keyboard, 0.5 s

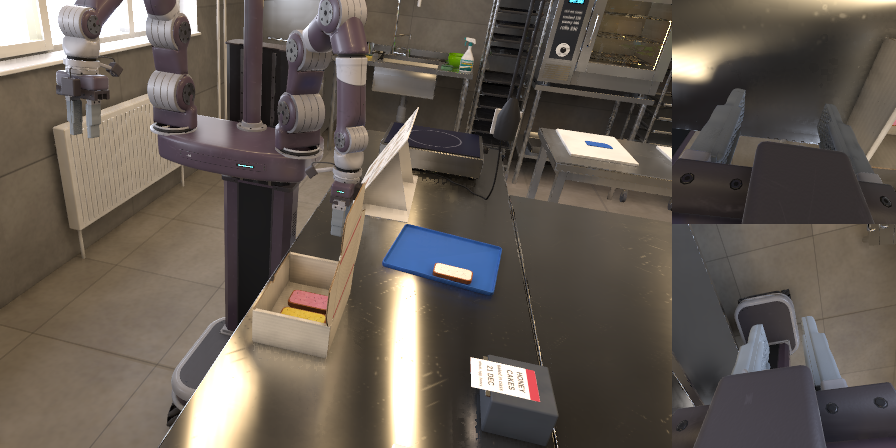R -525 375 1086, -4 99 -12, -97 0 26, 34. L 66 576 1127, -1 100 -1, -26 -1 -96, 70. Base. Camera 691, 4 46 89, 100 -9 0

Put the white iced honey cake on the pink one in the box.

R> d1 L> d129 f24 w5 e2
